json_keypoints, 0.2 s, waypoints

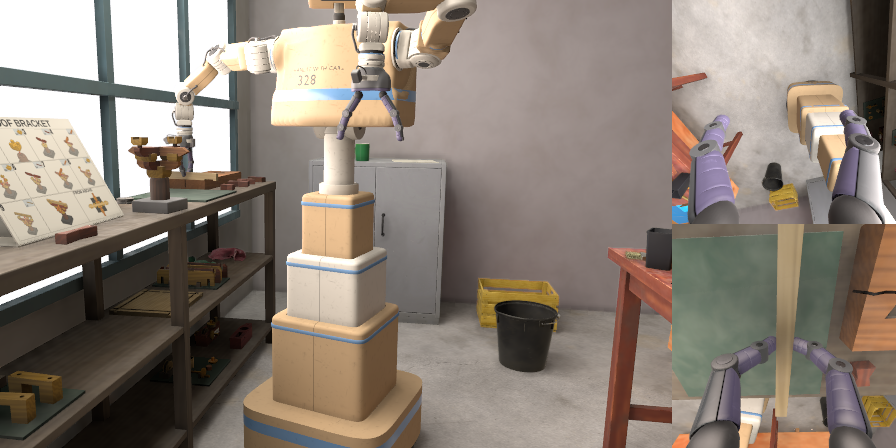R -93 -711 900, 0 0 -100, -98 -21 0, 12, tips 0 -14 144, 0 15 145. L 410 273 1066, 0 0 -100, 0 -100 0, 126, tips 0 75 146, 0 -74 147. Base. Camera 1616 779 1078, -89 -43 -17, -44 90 1
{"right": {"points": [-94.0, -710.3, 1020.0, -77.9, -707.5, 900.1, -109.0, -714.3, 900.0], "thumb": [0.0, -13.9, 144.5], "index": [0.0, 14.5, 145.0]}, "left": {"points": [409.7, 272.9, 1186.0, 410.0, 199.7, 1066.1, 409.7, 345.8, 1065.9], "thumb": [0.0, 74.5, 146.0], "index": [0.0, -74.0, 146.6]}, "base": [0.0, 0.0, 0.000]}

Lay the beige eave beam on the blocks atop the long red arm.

{"right": {"points": [-56.5, -707.0, 1046.6, -44.7, -706.3, 926.7, -64.6, -708.2, 926.4], "thumb": [0.0, 13.7, 128.5], "index": [0.0, -25.6, 118.7]}, "left": {"points": [410.3, 273.0, 1185.7, 410.6, 199.7, 1065.9, 410.3, 345.8, 1065.6]}, "base": [-0.1, -0.2, 0.000]}
